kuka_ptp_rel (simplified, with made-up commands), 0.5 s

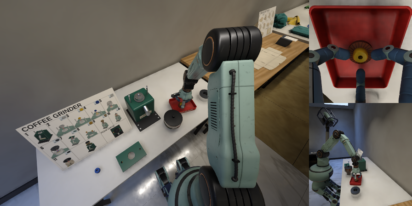R joints 23 34 104 7 33 7, 428 -194 781, 0 0 -100, 82 -57 0, 41, tips 0 -28 133, 25 14 132, -24 14 132. Torso joints 213. Base. Head -22 53. Camera 44 182 1452, 55 -22 -80, -37 -93 0

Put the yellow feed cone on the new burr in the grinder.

PTP_REL {A1 -0.12, A2 1.78, A3 -0.20, A4 0.28, A5 -1.56, A6 -0.22}
GRIP(41.0)
